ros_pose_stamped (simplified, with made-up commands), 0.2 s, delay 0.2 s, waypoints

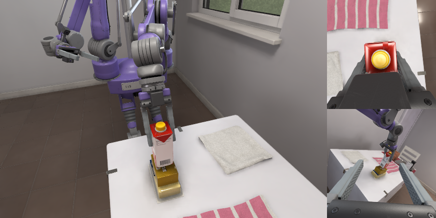R 299 -260 318, 82 56 -7, 55 -76 34, 80. L 703 -112 185, 44 -5 -90, -10 -100 0, 54. Camera 1074 -236 549, -78 28 -56, 37 93 -4
right_pose: {position: {x: 0.2992, y: -0.2604, z: 0.3182}, orientation: {x: -0.650, y: -0.335, z: -0.677, w: 0.085}}
right_gripper: {position: 0.0800}
left_pose: {position: {x: 0.7026, y: -0.1115, z: 0.1850}, orientation: {x: 0.973, y: -0.049, z: 0.225, w: 0.012}}
left_gripper: {position: 0.0539}

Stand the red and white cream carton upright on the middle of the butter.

right_pose: {position: {x: 0.2989, y: -0.2603, z: 0.3182}, orientation: {x: -0.650, y: -0.335, z: -0.677, w: 0.085}}
left_pose: {position: {x: 0.7019, y: -0.1094, z: 0.1823}, orientation: {x: 0.973, y: -0.044, z: 0.224, w: 0.014}}
left_gripper: {position: 0.0519}
